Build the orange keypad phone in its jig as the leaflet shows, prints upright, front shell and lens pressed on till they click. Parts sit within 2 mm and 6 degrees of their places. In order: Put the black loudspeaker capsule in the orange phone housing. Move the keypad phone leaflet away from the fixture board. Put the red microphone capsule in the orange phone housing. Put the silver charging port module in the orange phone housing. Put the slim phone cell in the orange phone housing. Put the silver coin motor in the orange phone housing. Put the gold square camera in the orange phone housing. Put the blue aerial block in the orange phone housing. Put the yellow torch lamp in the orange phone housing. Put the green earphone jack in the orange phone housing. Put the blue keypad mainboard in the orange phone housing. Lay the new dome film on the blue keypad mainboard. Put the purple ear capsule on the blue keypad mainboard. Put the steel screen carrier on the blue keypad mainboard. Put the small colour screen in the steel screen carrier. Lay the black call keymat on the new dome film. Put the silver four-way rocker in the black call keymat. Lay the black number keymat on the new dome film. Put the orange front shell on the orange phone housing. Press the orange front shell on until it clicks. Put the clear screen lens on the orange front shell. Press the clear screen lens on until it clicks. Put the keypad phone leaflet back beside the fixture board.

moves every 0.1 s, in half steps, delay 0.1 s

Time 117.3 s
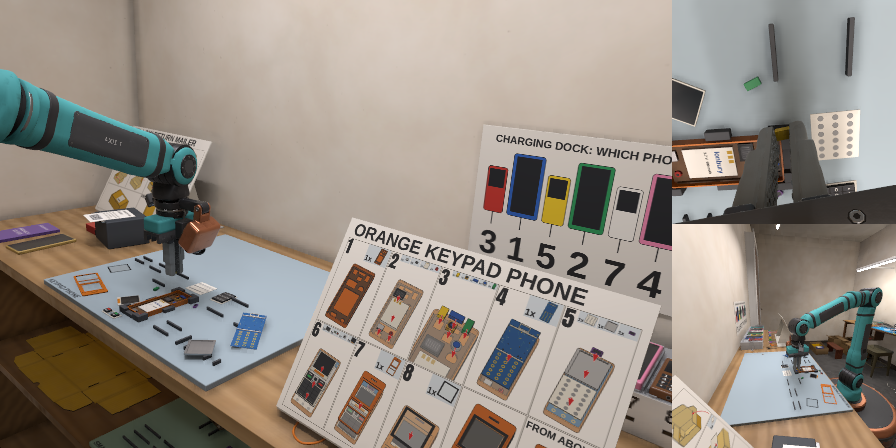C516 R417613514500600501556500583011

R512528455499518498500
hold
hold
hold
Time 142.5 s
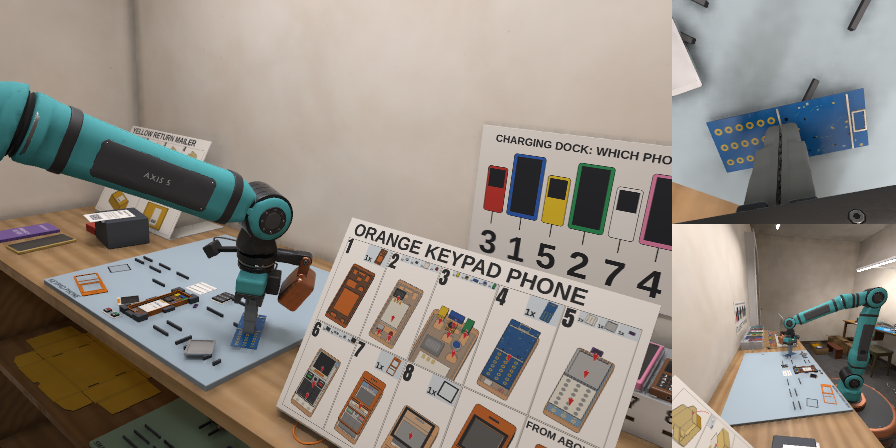C516 R462620472490599508503492600000

R498482498
R496472500
R484462506500504498500
R467456517498508498500
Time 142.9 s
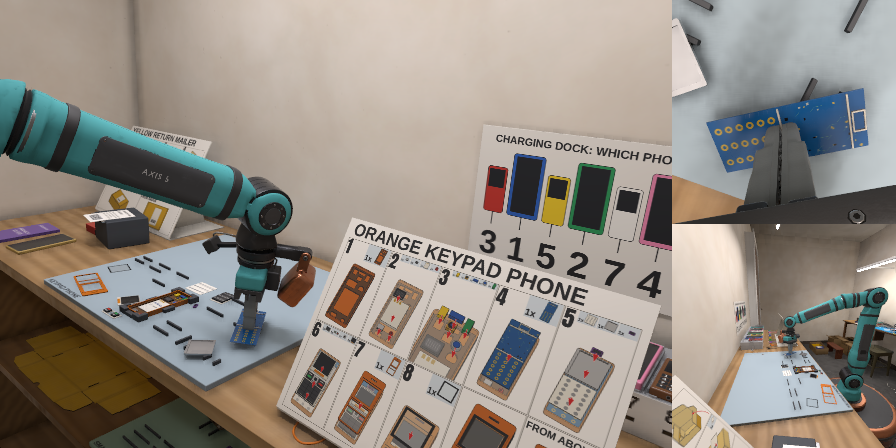C516 R462618472490599508503492600000

R433454530496518498500
R406458545494530498500
R384470557492544497500
R372484562491554495500
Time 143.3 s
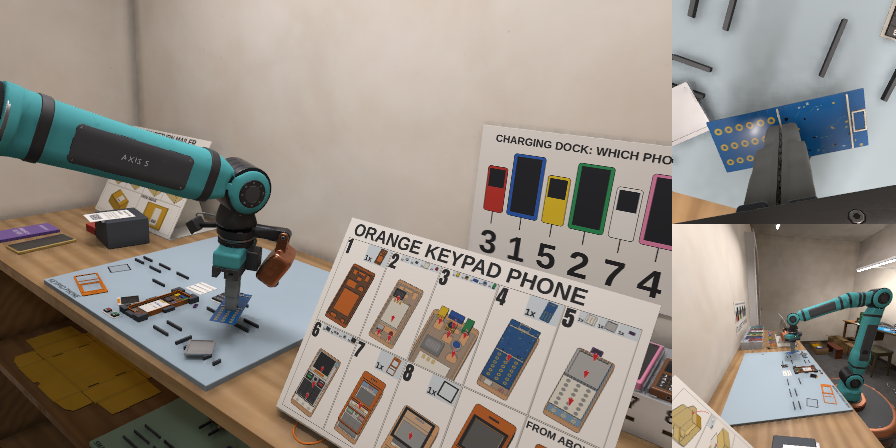C516 R451611478492600506515495599000

R365494564491560496500
R366500563490562494500
R372512562492558496500
R381526557494552496500
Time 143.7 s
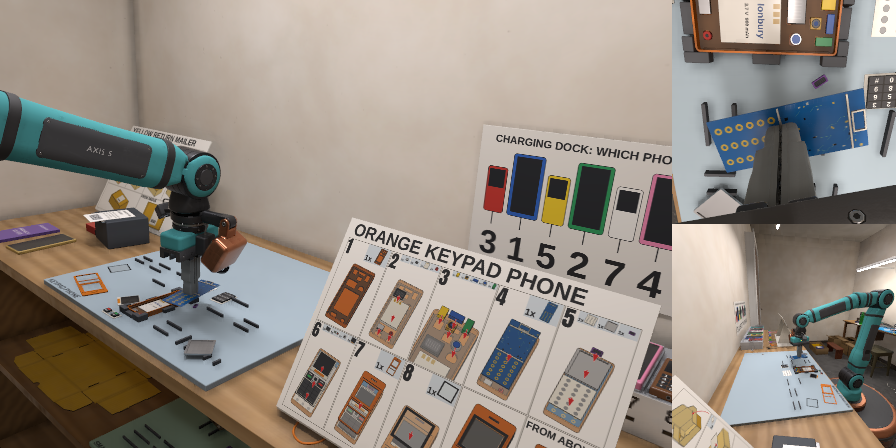C516 R430610489498600502547499588000

R405538544496536498500
R434542531499522498500
R462532516
R482518507
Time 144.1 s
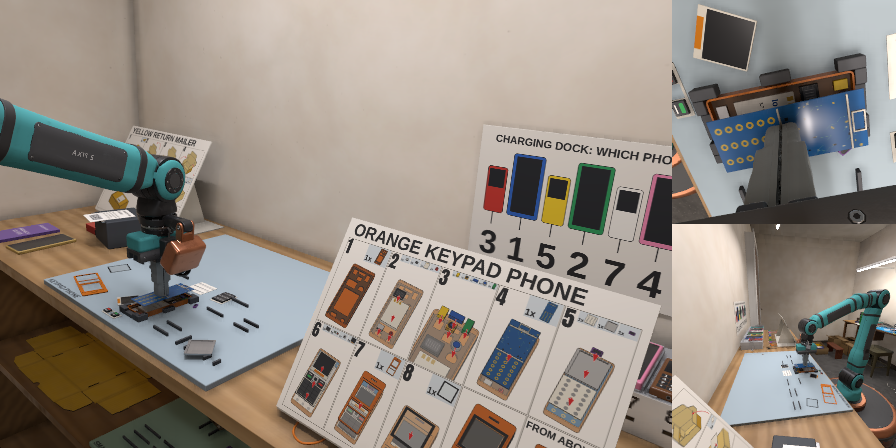C516 R415616496500600500564500577000

R493506501501502502500
hold
hold
hold
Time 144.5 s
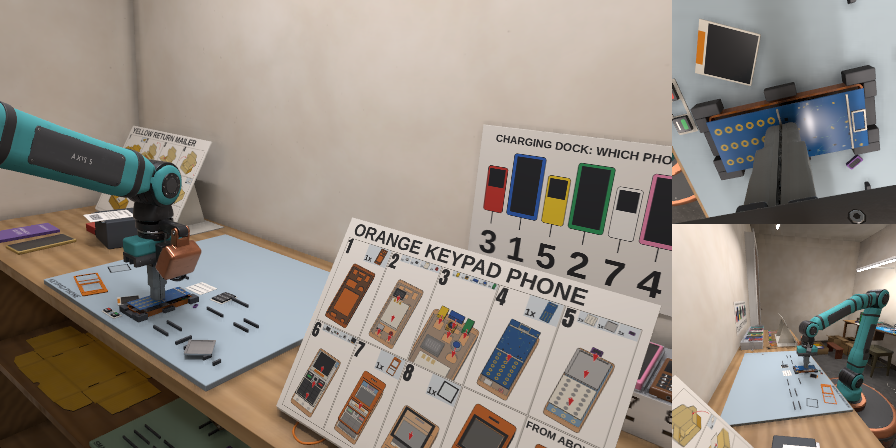C516 R413618497500600500565500576000

R500504500503500500500
R501510502505500503500
R500510500
R500508500
hold
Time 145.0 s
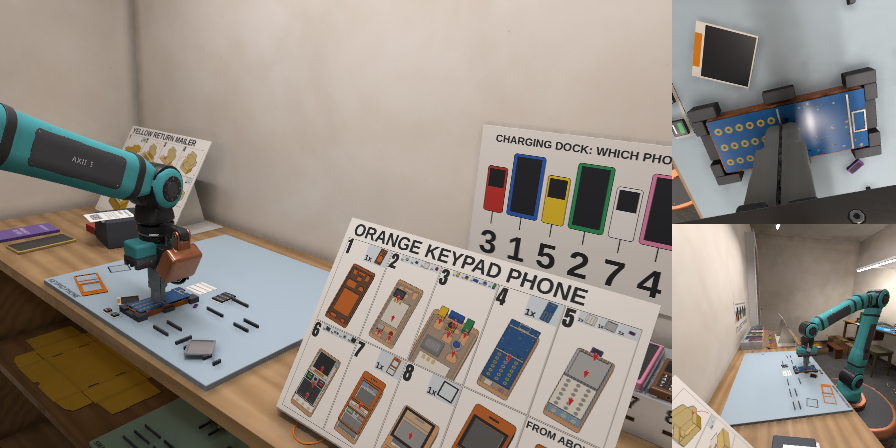C516 R413619497498600502565500576000

hold
R499500496
R499500493
hold
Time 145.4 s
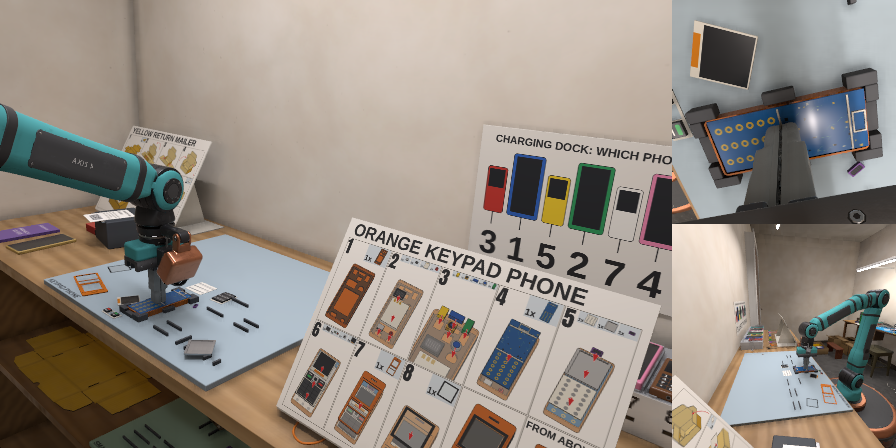C516 R413619497498600502565499576000

hold
R499498498499500498500
R499500498497500497500
R499502498
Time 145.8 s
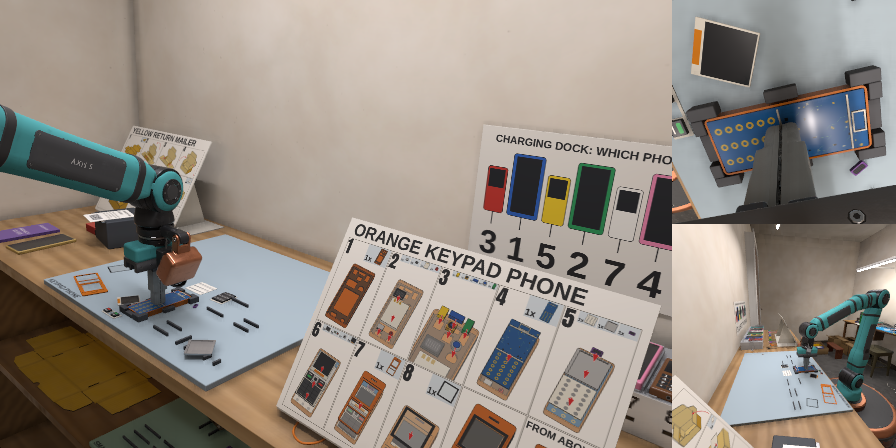C516 R413620496499600502565499576000

R499502498497500497500
hold
R500500500499500498513
hold
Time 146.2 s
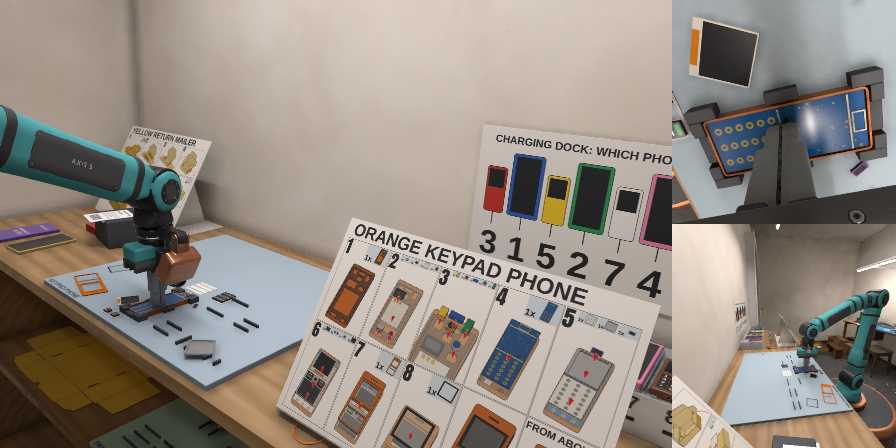C516 R413620496500600501565500576004

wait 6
R499498498
R499496498
R499494498
R499488498
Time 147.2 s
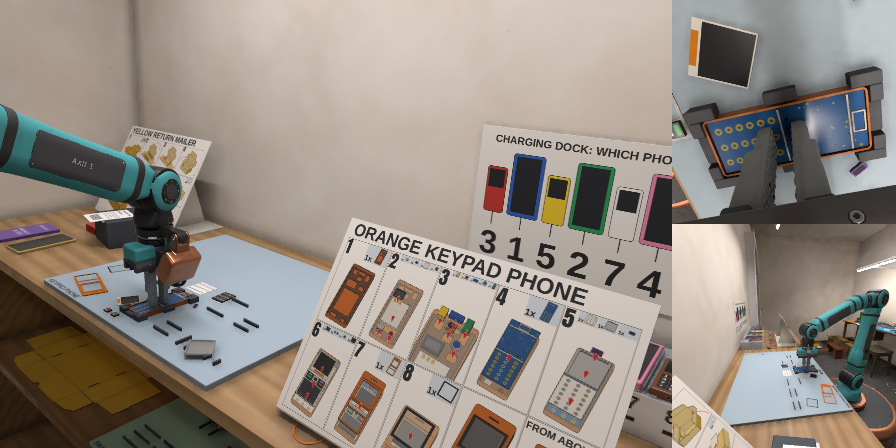C516 R413620496500600500565500576013

R499484498
R499480498
R499480498
R500484497
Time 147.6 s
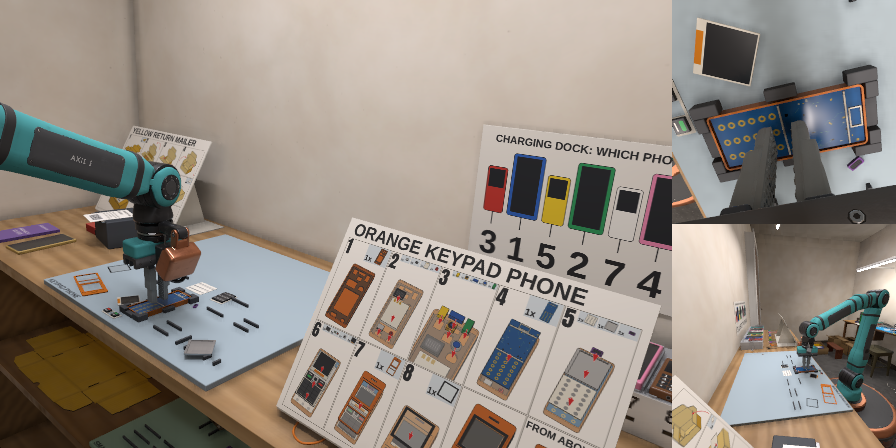C516 R413618496500600500565500576013

hold
hold
hold
hold
R520486527500500500540
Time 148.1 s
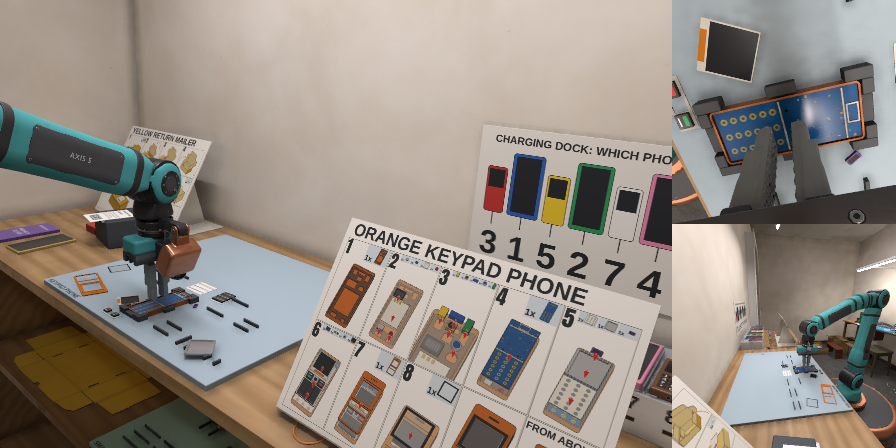C516 R414617496500600500565500576013

R544474555500498500540
R571476589498496501540
R584488605500494500524
R579506598500494500500
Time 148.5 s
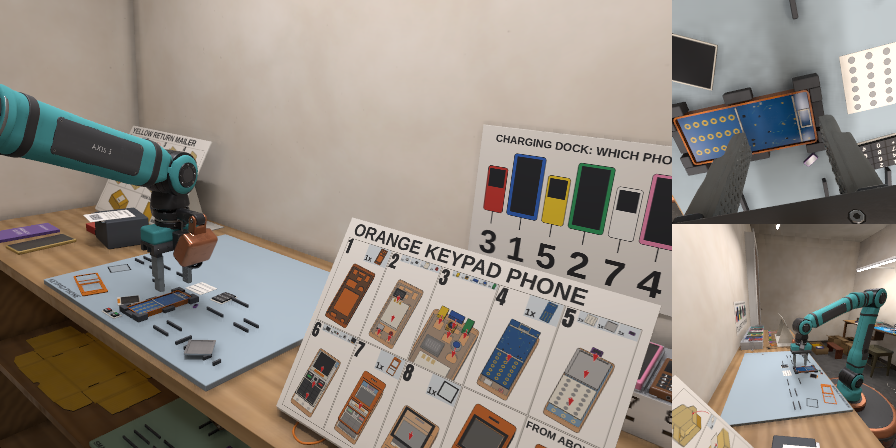C516 R421613506500600500564500577058

R565516579
R540516547
R520508522
hold
